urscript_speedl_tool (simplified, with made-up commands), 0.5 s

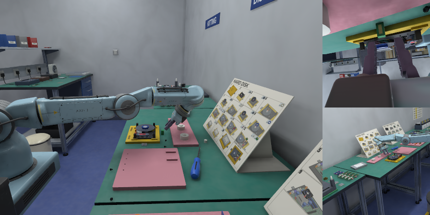R 32 350 873, -63 77 9, -14 1 -99, 28. Base. Camera 1219, 0 29 96, 100 0 0

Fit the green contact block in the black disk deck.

speedl(in_tool([-0.003, 0.001, 0.004, -0.01, -0.03, 0.00]), a=5)
rq_move(181)
set_base([0.000, 0.000, 0.000])
